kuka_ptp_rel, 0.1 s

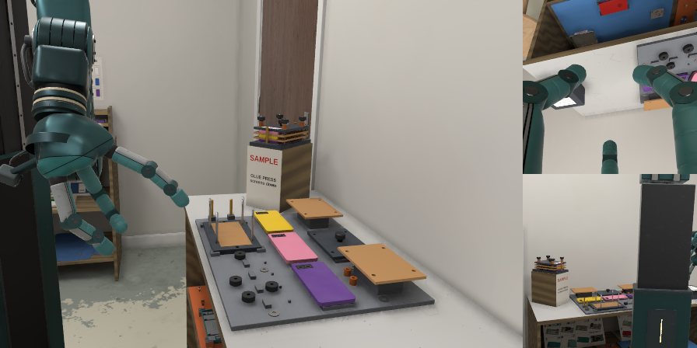R joints 56 5 136 -7 -112 -125, 304 -242 224, 43 17 -89, 25 92 29, 88, tips 0 -36 158, 30 17 158, -75 43 152. Torso joints 771. Base. Camera 567 -718 425, -16 96 -24, 98 17 3

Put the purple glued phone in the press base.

PTP_REL {A1 -0.40, A2 -0.61, A3 -0.03, A4 1.17, A5 0.28, A6 3.68}
GRIP(81.2)
SET_thumb({thumb_x 0.0, thumb_y 2.1, thumb_z -1.3})
SET_index({index_x -1.0, index_y -0.3, index_z -0.6})
